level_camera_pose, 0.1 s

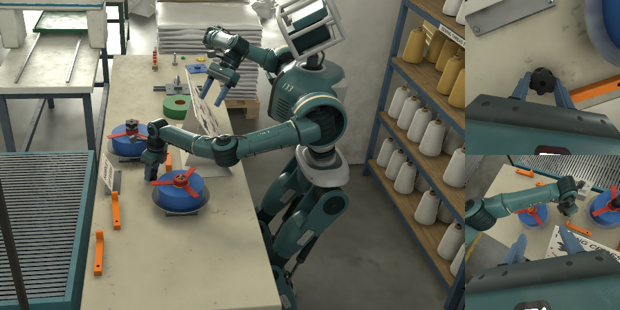R -33 804 1616, -43 78 -46, -72 1 70, 66. L -241 1109 1588, -16 98 9, 41 -2 91, 44. Base. Camera 1139, 3 54 84, 100 -6 0
R492701654457578454428501570066 L440777647484598509541498591044 B500500500

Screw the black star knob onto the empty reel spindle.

L441768645484598509540498592036
